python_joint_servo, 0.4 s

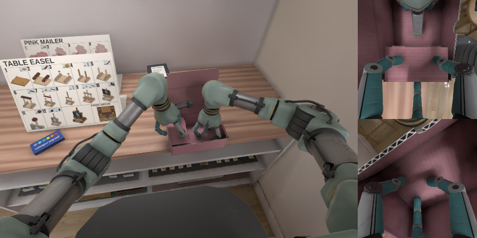R joints 64 34 -77 87 101 -105 52, 526 -196 796, 0 0 -100, 84 54 0, 51, tips 0 -36 146, 27 15 145, -28 16 145. L joints 51 1 -45 82 95 -131 135, 520 -54 859, 2 -27 -96, -84 -52 13, 71, tips 0 44 147, 37 -21 146, -38 -22 147. Torso joints 373. Base. Head -8 49. Camera 101 -12 1405, 65 -9 -75, -14 -99 0
right.servo_j([1.116, 0.587, -1.352, 1.523, 1.769, -1.830, 0.915])
right.gripper.move(0.051)
right.move_thumb(0.000, -0.036, 0.146)
right.move_index(0.027, 0.015, 0.145)
right.move_middle(-0.028, 0.016, 0.145)
left.servo_j([0.894, 0.014, -0.789, 1.432, 1.659, -2.279, 2.355])
left.gripper.move(0.071)
left.move_thumb(0.000, 0.044, 0.147)
left.move_index(0.037, -0.021, 0.146)
left.move_middle(-0.038, -0.022, 0.147)
torso.move(0.373)
base.move(0.000, 0.000, 0.000)
head.move(-0.139, 0.849)

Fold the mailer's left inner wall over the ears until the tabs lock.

right.servo_j([1.095, 0.587, -1.349, 1.517, 1.742, -1.806, 0.899])
right.gripper.move(0.055)
right.move_index(0.031, 0.018, 0.147)
right.move_middle(-0.030, 0.018, 0.147)
left.servo_j([0.896, 0.010, -0.787, 1.416, 1.653, -2.276, 2.346])
left.gripper.move(0.066)
left.move_thumb(0.000, 0.040, 0.147)
left.move_index(0.034, -0.020, 0.146)
left.move_middle(-0.034, -0.020, 0.147)
